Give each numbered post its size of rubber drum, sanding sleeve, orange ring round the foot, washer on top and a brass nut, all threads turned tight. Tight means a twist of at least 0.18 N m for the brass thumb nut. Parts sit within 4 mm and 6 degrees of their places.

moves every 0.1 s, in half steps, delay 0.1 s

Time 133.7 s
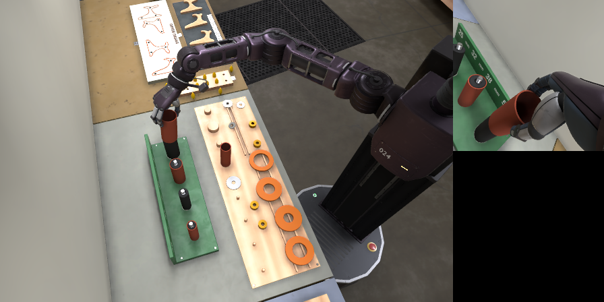C558 R459705402493599491425488435050t512508605i520570605m505570605r491535550l482534545e543666441

R490502488508500491500
R490504486511500488500e475494464
R493506490509500489500
R496508495506500492500
R501510498
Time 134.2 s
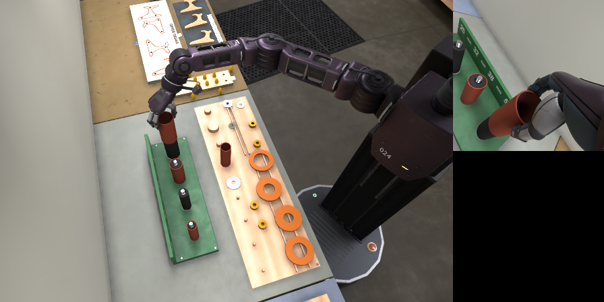C558 R457706400501600497424499435050t511507605i520570606m505570605r491535550l482534545e538666433

R502506499502500499500
hold
R502504499
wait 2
R502502499t501503500i500499500m500499500
R502496499t501500500i500499500m500499500
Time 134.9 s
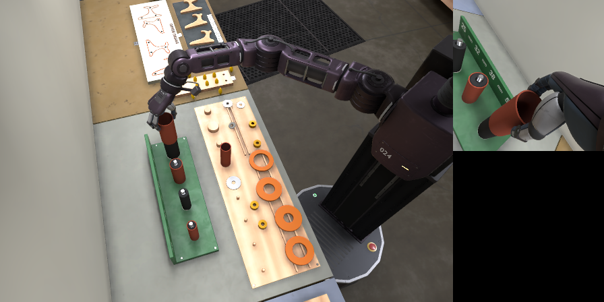C558 R457706400501600498424500435050t512507605i520570605m505570605r491535550l482534545e537666433

R504474499502500501500t500498500i500502500m500502500
R504454499503502503500
R506456498
R506474500
Ri500501500m500501500r500500502l500500501
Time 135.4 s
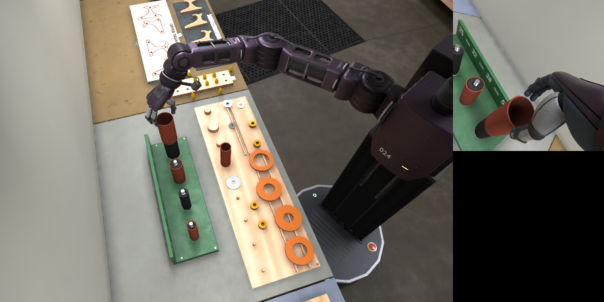C558 R458699400500600500424500436053t512506605i520572605m505572605r491535550l482534545e538664433

hold
Rt501500500i500501500m500501500r500500503l500500501
R501498498t501504500i500496500m500495501r500499504l501499504
hold
Rt500504500i500496500m500495500
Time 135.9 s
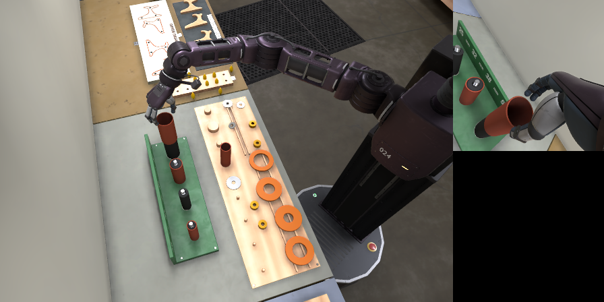C558 R457699400500600499424500436049t512508605i520569606m505569606r491534555l482533549e538664433

Rt500504500i500496500m500495500
Rt500504500i500496500
Rt500504500
Rt500502500
Rt500505499i500497499m500497499r500500498l500500498
R504504499t500502500i500498500m500499500r500500499l500499500
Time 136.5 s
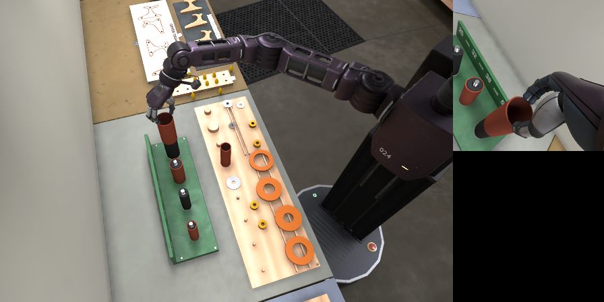C558 R457699400500600499424500436037t513514605i520564605m505564605r491534555l482533550e538664433

R503514497t500501500i501500500m500501500r501500500l500500501
R503526495i500501500r500500501l500500501
R503540497m500501500
R502552499t500499500
R500560500
